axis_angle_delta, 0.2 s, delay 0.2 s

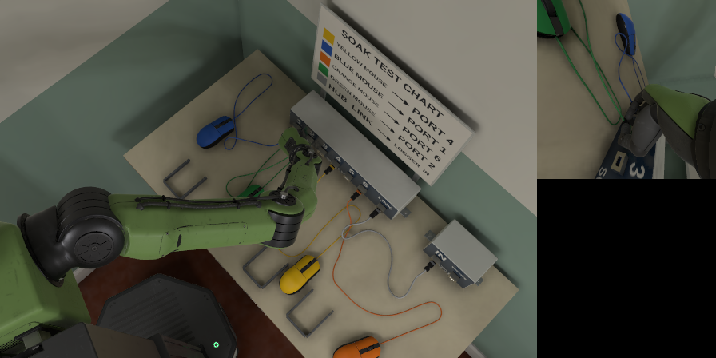R 234 -669 38, 12 -58 -80, 95 31 -8, 2, tips 18 35 106, 19 58 108, 7 46 62, -10 43 56. Base. Camera -253 -320 1376, 31 -15 -94, -46 -89 -1

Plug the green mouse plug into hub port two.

position: 0.1 -0.1 0.1; rotation: -0.03 0.71 -0.71 0.5; gripper: 0.0; thumb: 0.2 2.1 -1.3; index: 0.3 -2.1 -1.4; middle: 0.0 -0.1 0.0; ring: 0.0 0.0 0.0
base: 0.0 0.0 0.0
